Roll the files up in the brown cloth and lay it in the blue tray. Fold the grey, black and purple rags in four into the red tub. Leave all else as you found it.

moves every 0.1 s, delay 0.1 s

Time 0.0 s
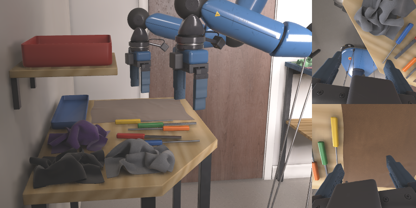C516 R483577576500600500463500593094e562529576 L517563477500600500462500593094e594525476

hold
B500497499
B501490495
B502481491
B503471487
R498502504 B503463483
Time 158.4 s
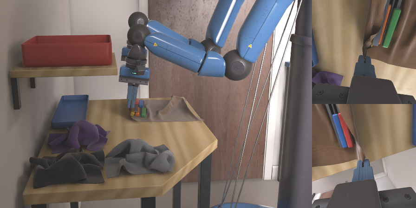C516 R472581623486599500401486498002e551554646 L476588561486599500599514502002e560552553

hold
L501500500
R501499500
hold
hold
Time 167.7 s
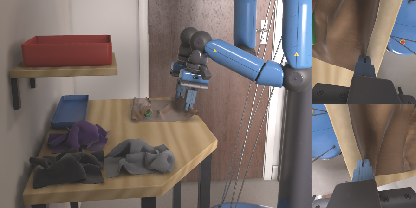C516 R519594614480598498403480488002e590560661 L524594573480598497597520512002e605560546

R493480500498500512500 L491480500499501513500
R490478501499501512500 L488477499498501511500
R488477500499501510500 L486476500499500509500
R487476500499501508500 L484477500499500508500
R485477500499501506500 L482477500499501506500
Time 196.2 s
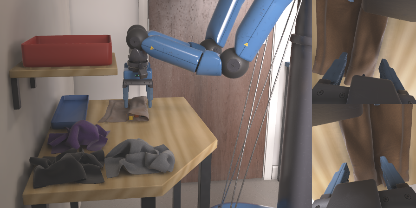C516 R479592606499600491400499495069e551553642 L481591577498600509600501505072e559551557

R499491509503500503500 L501496494507490499500
R500490512504500503506 L502495493509487499500
R500491515503500503500 L502495491509486499500
R500494517503500502504 L503495491509486499500
R500498518 L502494492510486499500
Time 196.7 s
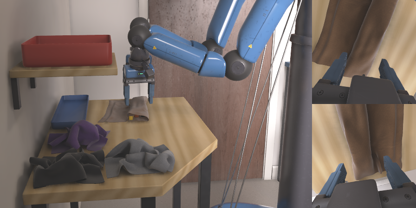C516 R479586612494600496400494495083e552554643 L482588573496598522597498525072e561553553

R499500517502500500503 L501494492510486498500
R499501514502500500500 L501495491510486498500
R500501510 L502495491509485499500
R500500505 L502494491509486499500
L501494491510487498500
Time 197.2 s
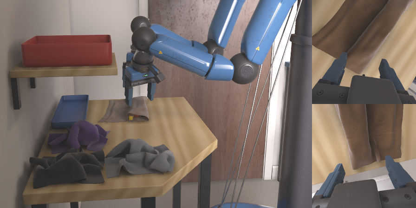C516 R479586620493600499400493494090e553555645 L483585568490592538586489550072e565555548

L501496492510488495500
L501497493511489493500
L500498493511491491500
L500499494511492490500
L500499495511493489500
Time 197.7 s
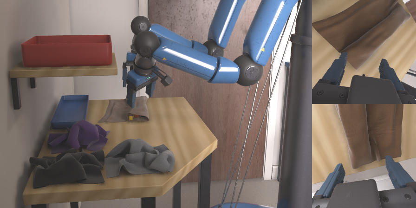C516 R479586620493600499400493494090e553555646 L483583564490584553571469563072e566555544

L500498494511493489500
L500498493511492490500
L500499494511493490500
L500498494511493489500
L499498494511492489500
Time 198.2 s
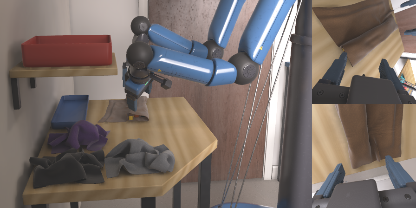C516 R479586620493600499400493494090e553555646 L483583560497572569552442563072e561553540

L499498494512492490500
L499498494511493490500
L500498494511493489500
L499497494511493489500
L499497493511493490500
